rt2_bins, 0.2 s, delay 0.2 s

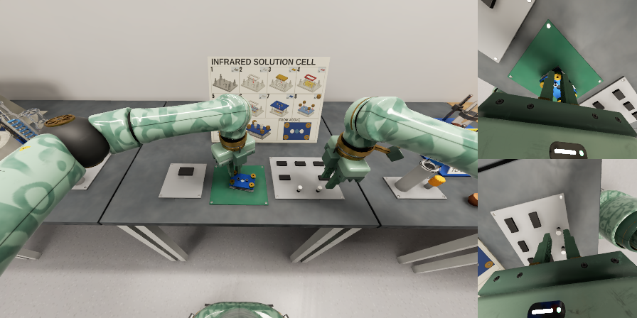R 460 -251 68, 1 0 -100, -100 0 -1, 24. L 507 17 45, -1 -1 -100, 50 -86 0, 13. Base. Head 1 49. Camera 191 1 462, 66 1 -75, 1 -100 0

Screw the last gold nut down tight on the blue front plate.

0 128 128 128 128 128 128 198 128 128 128 128 127 37 233 128 128 128 128 128
